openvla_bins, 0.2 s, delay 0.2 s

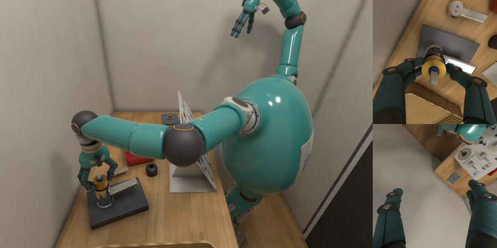R 271 -446 1012, -20 74 64, -64 40 -66, 126, tips 0 -75 146, 12 74 147, -12 74 147. L -290 193 710, -5 83 55, 77 -32 56, 39, tips 0 28 145, 12 -28 147, -12 -29 147. Base. Camera 703, 5 -84 -55

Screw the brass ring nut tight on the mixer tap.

128 128 128 128 128 128 255 128 128 128 128 128 128 128 128 128 127 128 129 132 56 81 95 128 128 128 128 128 128 128 128 128 128 128 128
